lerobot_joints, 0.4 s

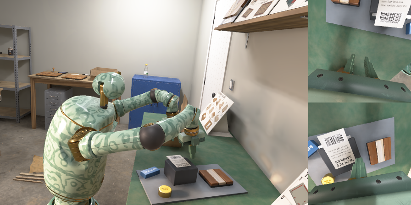R joints 131 26 -99 89 135 -99 -17, 596 -94 129, 19 10 -98, 92 32 21, 0. L joints 128 29 -88 106 136 -116 44, 527 94 133, 23 2 -97, -92 -31 -23, 28. Torso joints 168. Base. Camera 396 -1150 632, 0 97 -24, 99 3 10
{"right_j1.pos": 131.4, "right_j2.pos": 26.0, "right_j3.pos": -98.9, "right_j4.pos": 88.7, "right_j5.pos": 135.1, "right_j6.pos": -99.0, "right_j7.pos": -17.1, "right_grip.pos": 0, "left_j1.pos": 127.9, "left_j2.pos": 28.6, "left_j3.pos": -88.3, "left_j4.pos": 106.0, "left_j5.pos": 135.8, "left_j6.pos": -115.8, "left_j7.pos": 44.3, "left_grip.pos": 26, "t1.pos": 167.8, "forward.pos": 0.0, "left.pos": 0.0, "turn_left.pos": 0.0}

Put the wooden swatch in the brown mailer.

{"right_j1.pos": 131.6, "right_j2.pos": 25.8, "right_j3.pos": -98.9, "right_j4.pos": 88.7, "right_j5.pos": 135.2, "right_j6.pos": -99.1, "right_j7.pos": -16.9, "right_grip.pos": 0, "left_j1.pos": 127.9, "left_j2.pos": 28.9, "left_j3.pos": -88.2, "left_j4.pos": 106.3, "left_j5.pos": 135.8, "left_j6.pos": -115.8, "left_j7.pos": 44.3, "left_grip.pos": 26, "t1.pos": 167.9, "forward.pos": 10.5, "left.pos": -36.2, "turn_left.pos": -0.1}
